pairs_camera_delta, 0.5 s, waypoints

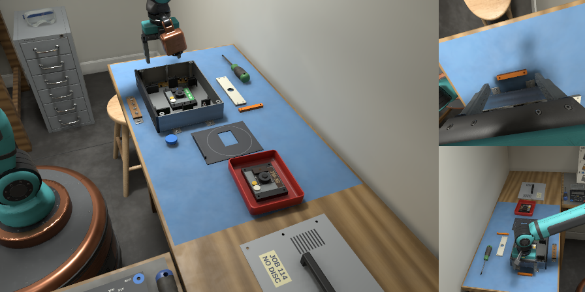R -187 -299 1183, -2 75 66, 92 -24 30, 94. Camera 633, 3 -74 -67

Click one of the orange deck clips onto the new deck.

position x=-1 y=+31 z=+31 rotation rx=+0.6 ry=+0.0 rz=+0.1 grip=-3
